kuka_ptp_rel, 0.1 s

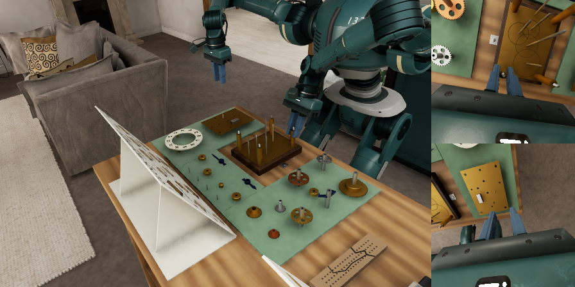R joints 128 63 -124 118 -74 84 -131, 389 -284 169, -1 0 -100, 0 -100 0, 28. L joints 116 14 -124 130 -109 62 -60, 348 48 71, 36 0 -93, 0 -100 0, 15. Torso joints 349. Base. Camera 976 634 621, -42 -72 -56, -82 56 -10

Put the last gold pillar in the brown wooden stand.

L: PTP_REL {A1 -0.02, A2 -0.10, A3 -0.03, A4 0.02, A5 -0.14, A6 0.09, A7 0.19}
L: GRIP(31.8)
